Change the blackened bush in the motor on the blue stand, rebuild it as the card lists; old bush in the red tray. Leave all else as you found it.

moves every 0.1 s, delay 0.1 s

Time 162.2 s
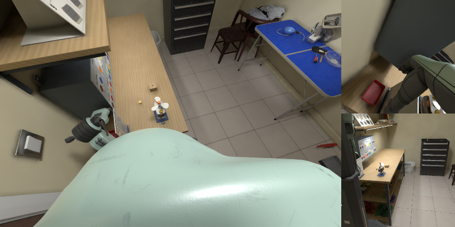C562 R418669321500600500469500595115t519487648i527625649m505626650r484626645e488665257 E482562

hold
E491499
E470496
E439491
E406486
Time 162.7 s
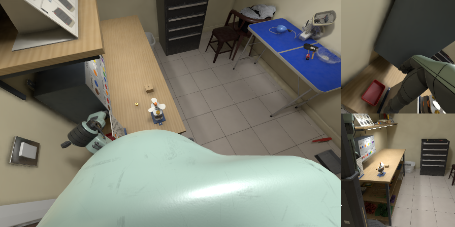C561 R409669310500600500458500591115t519487648i527625649m505626650r484626645e486665255 E476561

E378482
E361479
E354478
E360479
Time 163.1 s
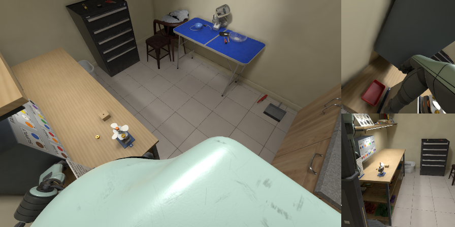C557 R385670245500600500416500554115t519487648i527625649m505626650r484626645e479666240 E443556

E377482
E404486
E439491
hold
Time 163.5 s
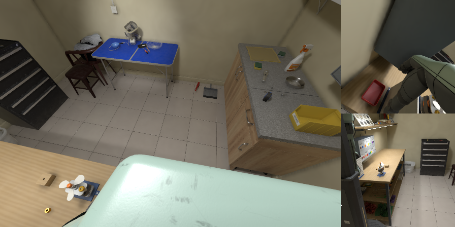C553 R393671188500600500401500510115t519487648i527625649m505626650r484626645e480668227 E417552

hold
hold
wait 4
E505500
E519501
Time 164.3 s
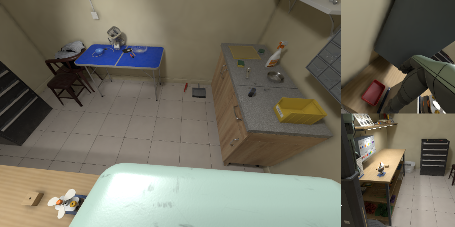C552 R395671184500600500400500506115t519487648i527625649m505626650r484626645e480668226 E414552

E539502
E561502
E583503
E604504
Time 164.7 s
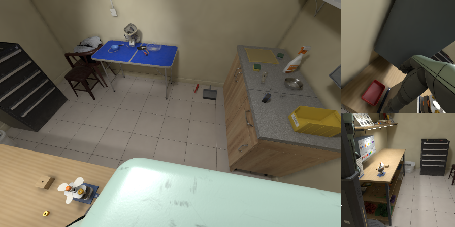C553 R388671205500600500403500524115t519487648i527625649m505626650r484626645e479668231 E425552

E624504
E641505
E655505
E667506
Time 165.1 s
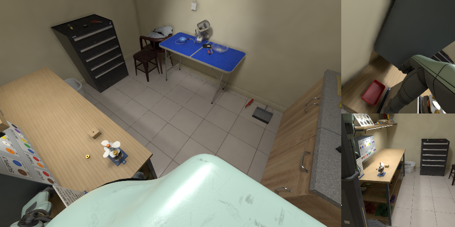C554 R390671272500600500430500572115t519487648i527625649m505626650r484626645e481667245 E456553

E675506
E680506
E682506
E680506
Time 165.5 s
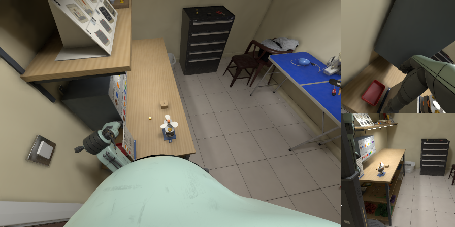C555 R449671343500600500500500600115t519487648i527625649m505626650r484626645e496667260 E501555

E675506
E667506
E656506
E642505
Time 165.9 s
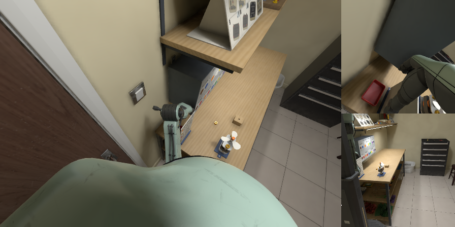C557 R540670352500600500570500572115t519487648i527625649m505626650r484626645e516666260 E545556

E624505
E605504
E584503
E561502
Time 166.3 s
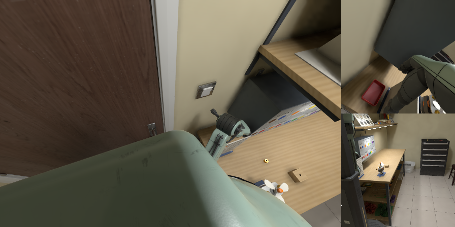C558 R596670318500600500597500525115t519487648i527625649m505626650r484626645e528666252 E576558

E538501
hold
hold
hold
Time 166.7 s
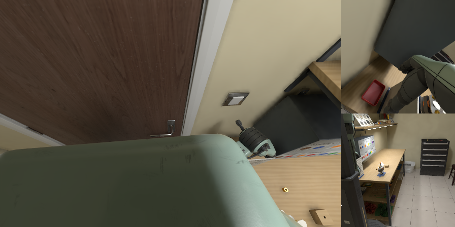C558 R608670302500600500600500509115t519487648i527625649m505626650r484626645e530666248 E586558

hold
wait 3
E490499
E469498
E439496
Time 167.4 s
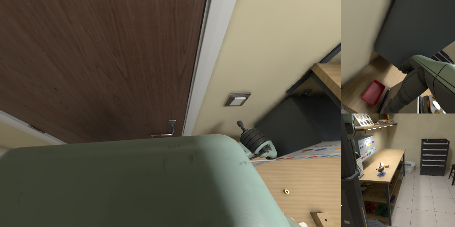C558 R607670304500600500599500510115t519487648i527625649m505626650r484626645e530666248 E585558

E408493
E381491
E360490
E349489
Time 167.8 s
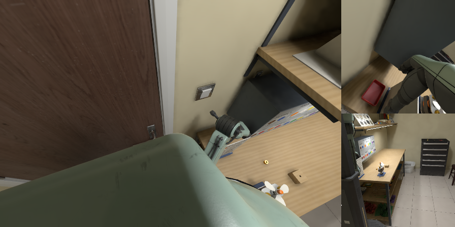C556 R571670338500600500587500549115t519487648i527625649m505626650r484626645e523667257 E561556

E347489
E355489
E371490
E397492
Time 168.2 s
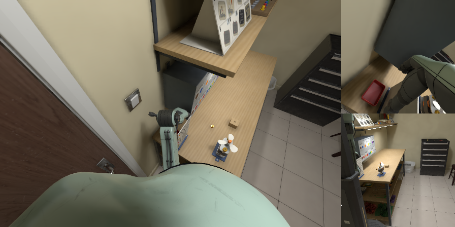C554 R495671356500600500538500592115t519487648i527625649m505626650r484626645e506667262 E523553

E428495
hold
hold
hold
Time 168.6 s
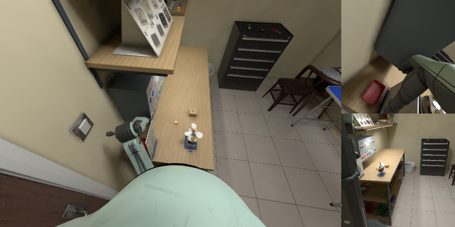C552 R458671346500600500509500600115t519487648i527625649m505626650r484626645e498668260 E506552

hold
hold
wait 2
R500499500
R500493500e500494500
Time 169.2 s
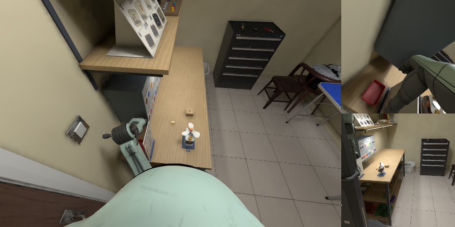C552 R457671346500600500507500600115t519487648i527625649m505626650r484626645e498668260 E505552

R500485500e500485500
R500479500e500480501
R500475500e498479503
R500476500e498479503
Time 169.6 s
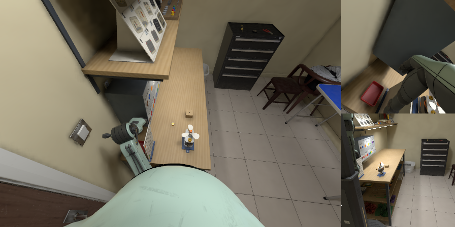C552 R457670346500600500507500600115t519487648i527625649m505626650r484626645e497667261 E505552

R500479500e500480501
R500481500e500480499
R500481500e501480499
R500483500e501480498
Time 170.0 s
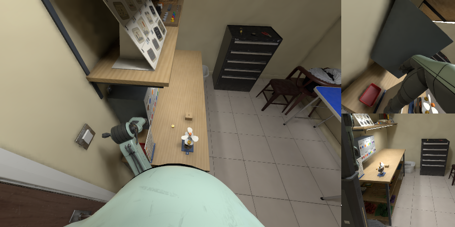C552 R457670346500600500507500600115t519487648i527625649m505626650r484626645e497667261 E505552

R500488500e503482496
hold
hold
hold
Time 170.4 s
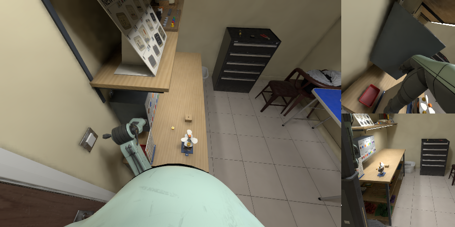C552 R457672346500600500507500600115t519487648i527625649m505626650r484626645e498668260 E505552

hold
hold
B497500500
B489500500
B478500500
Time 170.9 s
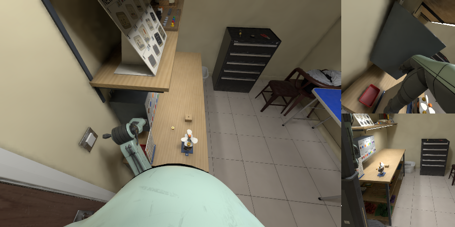C552 R457672346500600500507500600115t519487648i527625649m505626650r484626645e498668258 E505552

B468500500
B460500500
B453500500
B447500500
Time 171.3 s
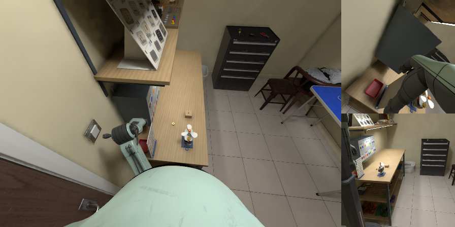C552 R457672346500600500507500600115t519487648i527625649m505626650r484626645e498668257 E505552

B444500500
B443500500
B443500500
B445500500
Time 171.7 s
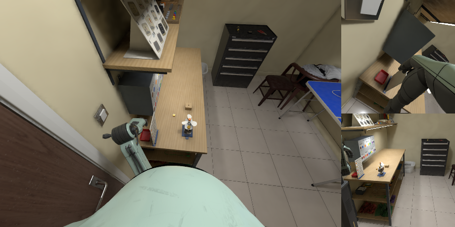C552 R457672346500600500507500600115t519487648i527625649m505626650r484626645e498668257 E505552

B449500500
B455500500
B462500500
B471500500
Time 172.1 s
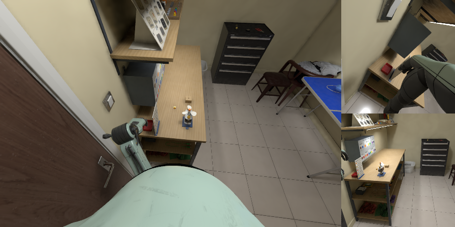C552 R457671346500600500507500600115t519487648i527625649m505626650r484626645e498668259 E505552

B481500500
B491500500
B498500499
B502500496
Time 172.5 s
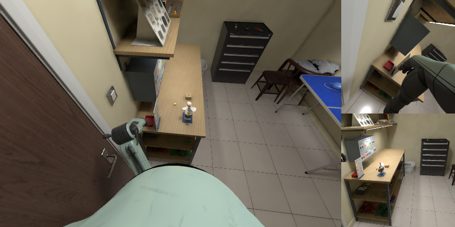C552 R457671346500600500507500600115t519487648i527625649m505626650r484626645e498668261 E505552

B503500492
B504500488
B505500484
B507500481
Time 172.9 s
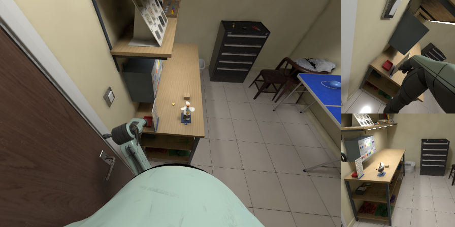C552 R457672346500600500507500600115t519487648i527625649m505626650r484626645e498668261 E505552

B508500477
B509500474
R501500501 B510500470
B512500467
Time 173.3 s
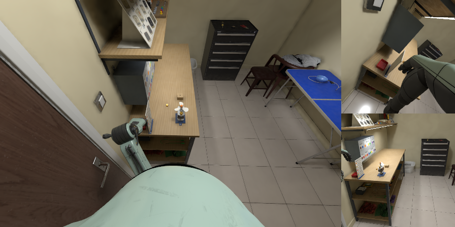C552 R457672346500600500507500600115t519487648i527625649m505626650r484626645e498668261 E505552

B513500463
B514499460
B515499457
B516499456
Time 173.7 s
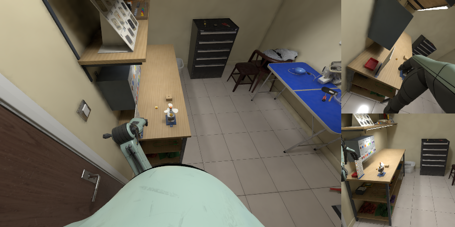C552 R457672346500600500507500600115t519487648i527625649m505626650r484626645e498668261 E505552

B516499453
B517499449
B518499447
R501500500 B520499445
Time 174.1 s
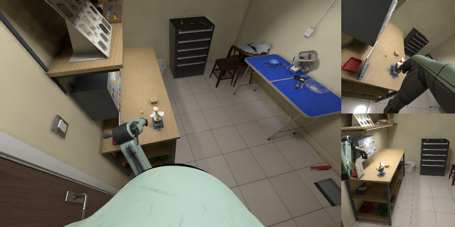C552 R457671346500600500507500600115t519487648i527625649m505626650r484626645e499668262 E505552

B521499442
B521499440
B521499438
B522498437
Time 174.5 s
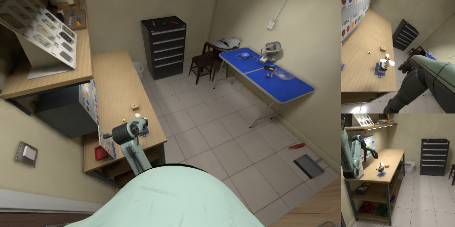C552 R457672346500600500507500600115t519487648i527625649m505626650r484626645e499668261 E505552

B523498435
B523498435
B523498434
B524498433
